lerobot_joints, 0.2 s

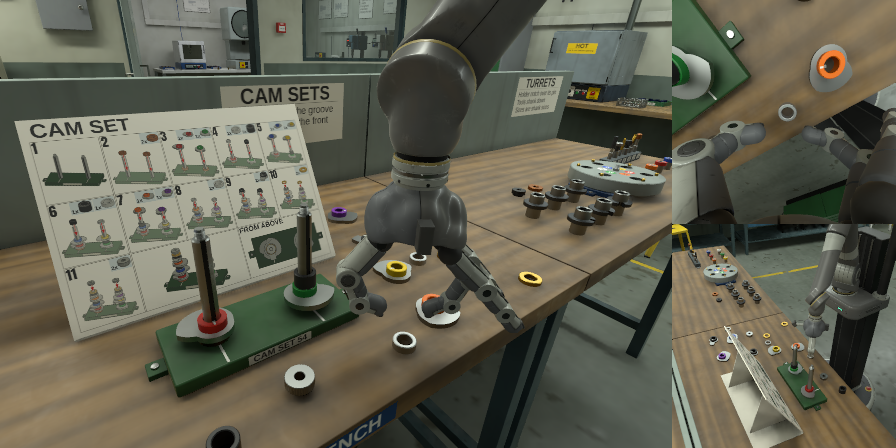R joints -27 19 1 128 -10 38 152, 421 186 59, -1 0 -100, -70 -71 1, 44, tips 0 -35 158, 30 124 157, 0 32 160, -30 124 157. Torso joints 769. Camera 205 516 362, 65 -63 -43, -68 -73 3
{"j1.pos": -26.6, "j2.pos": 19.3, "j3.pos": 0.7, "j4.pos": 128.3, "j5.pos": -10.3, "j6.pos": 38.4, "j7.pos": 152.3, "grip.pos": 29, "thumb_x.pos": 0.0, "thumb_y.pos": -34.9, "thumb_z.pos": 157.6, "index_x.pos": 30.3, "index_y.pos": 124.3, "index_z.pos": 157.0, "middle_x.pos": 0.0, "middle_y.pos": 32.5, "middle_z.pos": 160.1, "ring_x.pos": -30.3, "ring_y.pos": 124.4, "ring_z.pos": 157.2, "t1.pos": 768.6}

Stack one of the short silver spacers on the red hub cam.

{"j1.pos": -25.8, "j2.pos": 20.3, "j3.pos": 1.0, "j4.pos": 129.4, "j5.pos": -10.2, "j6.pos": 36.2, "j7.pos": 152.7, "grip.pos": 29, "thumb_x.pos": 0.0, "thumb_y.pos": -34.7, "thumb_z.pos": 157.6, "index_x.pos": 30.3, "index_y.pos": 124.3, "index_z.pos": 156.9, "middle_x.pos": 0.0, "middle_y.pos": 31.8, "middle_z.pos": 159.7, "ring_x.pos": -30.3, "ring_y.pos": 124.4, "ring_z.pos": 157.1, "t1.pos": 768.6}
